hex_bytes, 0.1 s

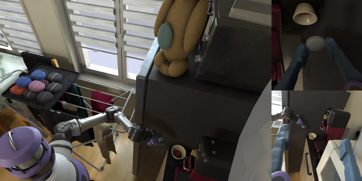R -29 666 -13, 54 9 84, 84 2 -54, 100. L 181 929 483, 75 63 18, -33 12 94, 36. Camera 2152, 2 72 69, 100 -3 0

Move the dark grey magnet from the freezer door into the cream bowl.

80080080080080080000084477890B7AC868827AF1
